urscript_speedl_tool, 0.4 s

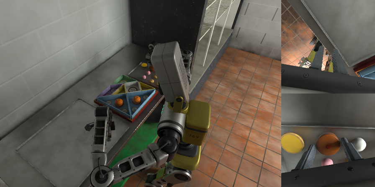R 88 998 1327, 0 100 0, 95 0 -32, 63. L -188 900 573, 0 100 0, -14 0 99, 22. Base. Camera 1031, -1 70 71, 100 1 0

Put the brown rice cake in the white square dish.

speedl(in_tool([-0.001, -0.001, 0.009, 0.00, 0.00, 0.00]), a=5) # right
rq_move(122) # right
speedl(in_tool([0.000, 0.000, 0.000, 0.00, 0.00, 0.00]), a=5) # left
rq_move(205) # left
set_base([0.000, 0.000, 0.000])
